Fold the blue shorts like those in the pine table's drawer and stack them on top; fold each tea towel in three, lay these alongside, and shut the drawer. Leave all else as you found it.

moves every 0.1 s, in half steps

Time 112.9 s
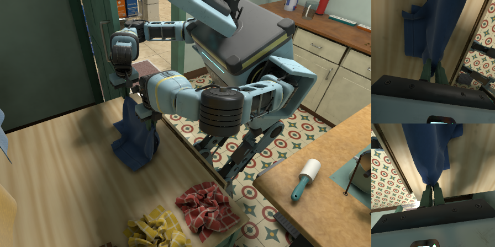C542 R434662473492599511420500440007e439616543 L469662423491599511580500560011e519584359

R500500500500500500500e507554493
Re509554491
Re510552487
Re509538491
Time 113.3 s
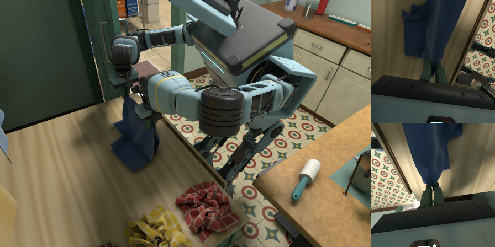C542 R434661473492599511420500439007e441628541 L469662423491599511580500560011e519584359

hold
hold
hold
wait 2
R500500500
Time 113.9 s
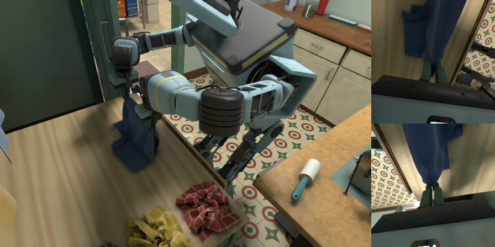C542 R434662473492599511420500439007e442630540 L469662423491599511580500560011e519584359

R506504503 L506504503
R515514510e500494518 L515514510
R522522517e499486528 L522522515
R524524519e499482530 L526524517
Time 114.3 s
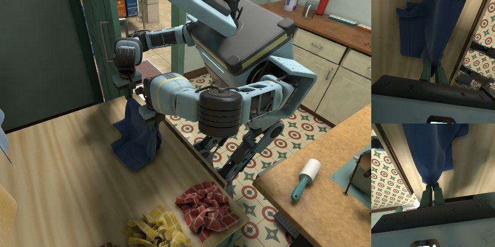C542 R438665475491599511420500439007e442629543 L472665425491599511580500560011e519585359

R526526517e501484528 L526524517
R526524517e501484524 L526524517
R526524517e501484524 L524524517
R526526517e499482522 L526526517
